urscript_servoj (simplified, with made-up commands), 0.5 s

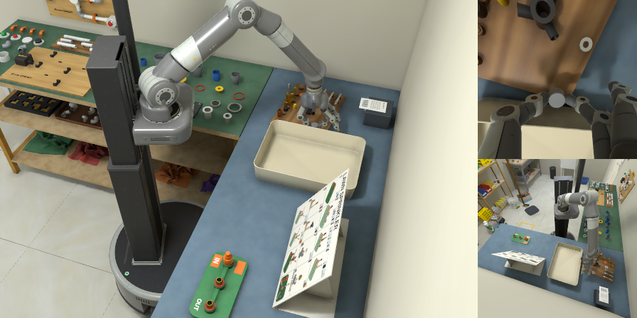R joints -27 51 -12 90 1 40 9, 667 180 63, 12 -2 -99, 98 -14 12, 26, tips 0 -27 176, 30 101 174, 0 22 178, -30 97 176. Torso joints 829. Base. Camera 337 -1371 1413, 0 70 -71, 100 -1 0
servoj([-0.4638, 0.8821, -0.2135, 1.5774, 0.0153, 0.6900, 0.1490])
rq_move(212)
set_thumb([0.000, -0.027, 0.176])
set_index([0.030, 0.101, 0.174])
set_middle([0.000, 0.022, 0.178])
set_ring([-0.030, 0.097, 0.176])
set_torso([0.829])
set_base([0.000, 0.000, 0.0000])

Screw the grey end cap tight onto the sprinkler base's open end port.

servoj([-0.4661, 0.7219, -0.2405, 1.6350, -0.0442, 0.8090, 0.1052])
rq_move(236)
set_thumb([0.000, -0.012, 0.171])
set_index([0.030, 0.099, 0.175])
set_middle([0.000, 0.001, 0.169])
set_ring([-0.030, 0.095, 0.177])
set_base([0.000, 0.000, -0.0002])
